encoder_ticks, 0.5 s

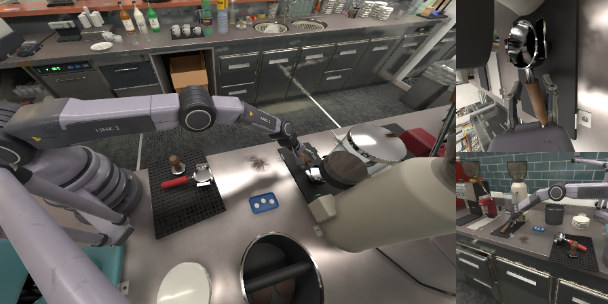R joints 45 87 37 -53 23 -50, 474 -567 58, 23 -67 -71, -67 42 -61, 40. Camera 43 -463 557, 51 30 -81, 50 -86 0
2564,3035,2472,1444,2306,1480,40

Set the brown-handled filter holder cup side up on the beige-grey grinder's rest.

2536,2828,2802,1166,2275,1796,86
